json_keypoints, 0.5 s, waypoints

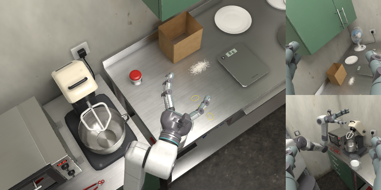R 448 -92 630, -24 97 -7, 96 23 -14, 126, tips 0 -75 146, 12 74 147, -12 74 147. L 427 399 604, 98 -17 2, -14 -88 -46, 119, tips 0 68 147, 12 -68 148, -12 -68 148. Camera -52 378 1483, 44 15 -88, 20 -98 -7
{"right": {"points": [477.5, -207.6, 638.1, 377.8, -108.5, 640.0, 518.4, -74.5, 619.3], "thumb": [0.0, -74.9, 145.6], "index": [11.5, 73.6, 146.7], "middle": [-11.5, 73.6, 146.7]}, "left": {"points": [309.3, 420.3, 600.8, 417.5, 338.5, 572.0, 437.4, 460.5, 635.5], "thumb": [0.0, 68.1, 147.5], "index": [11.5, -68.0, 148.3], "middle": [-11.5, -68.0, 148.3]}}

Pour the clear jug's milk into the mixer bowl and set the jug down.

{"right": {"points": [477.0, -207.7, 638.3, 377.4, -108.6, 640.1, 518.0, -74.6, 619.6]}, "left": {"points": [425.3, 363.1, 552.6, 541.0, 285.0, 537.1, 542.6, 408.4, 615.1], "thumb": [0.0, 72.4, 145.4], "index": [11.5, -71.1, 146.8], "middle": [-11.5, -71.1, 146.8]}}
